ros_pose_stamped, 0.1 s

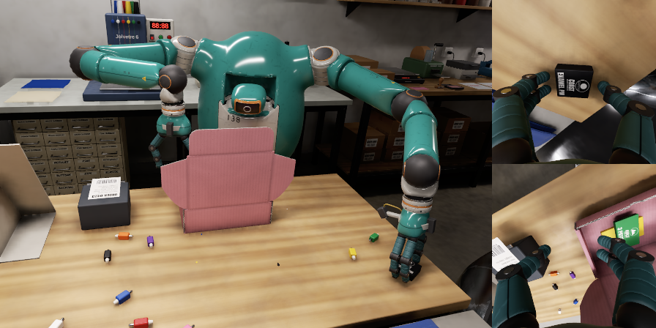R 381 -181 134, 0 -1 -100, 1 100 -1, 71, tips 0 -45 145, 12 43 147, -12 43 147. L 573 422 17, 13 9 -99, -75 66 -4, 72, tips 0 45 145, 12 -44 146, -12 -44 147. Base. Camera 1254 65 564, -90 -5 -43, -8 100 5
right_pose: {position: {x: 0.3809, y: -0.1811, z: 0.1341}, orientation: {x: 0.003, y: 1.000, z: -0.003, w: 0.002}}
right_gripper: {position: 0.0707}
right_thumb: {thumb_x: 0.0000, thumb_y: -0.0446, thumb_z: 0.1455}
right_index: {index_x: 0.0115, index_y: 0.0431, index_z: 0.1466}
right_middle: {middle_x: -0.0115, middle_y: 0.0431, middle_z: 0.1467}
left_pose: {position: {x: 0.5733, y: 0.4221, z: 0.0174}, orientation: {x: -0.414, y: 0.907, z: 0.015, w: 0.077}}
left_gripper: {position: 0.0719}
left_thumb: {thumb_x: 0.0000, thumb_y: 0.0453, thumb_z: 0.1448}
left_index: {index_x: 0.0115, index_y: -0.0438, index_z: 0.1464}
left_middle: {middle_x: -0.0115, middle_y: -0.0436, middle_z: 0.1466}
base: {forward: 0.0000, left: 0.0000, turn_left: 0.000}

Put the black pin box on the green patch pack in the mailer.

right_pose: {position: {x: 0.3810, y: -0.1809, z: 0.1338}, orientation: {x: 0.003, y: 1.000, z: -0.003, w: 0.002}}
right_gripper: {position: 0.0712}
right_thumb: {thumb_x: 0.0000, thumb_y: -0.0449, thumb_z: 0.1455}
right_index: {index_x: 0.0115, index_y: 0.0433, index_z: 0.1466}
right_middle: {middle_x: -0.0115, middle_y: 0.0435, middle_z: 0.1467}
left_pose: {position: {x: 0.5733, y: 0.4211, z: 0.0162}, orientation: {x: -0.414, y: 0.907, z: 0.012, w: 0.077}}
left_gripper: {position: 0.0653}
left_thumb: {thumb_x: 0.0000, thumb_y: 0.0393, thumb_z: 0.1460}
left_index: {index_x: 0.0115, index_y: -0.0388, index_z: 0.1464}
left_middle: {middle_x: -0.0115, middle_y: -0.0386, middle_z: 0.1466}
base: {forward: 0.0000, left: -0.0001, turn_left: 0.000}
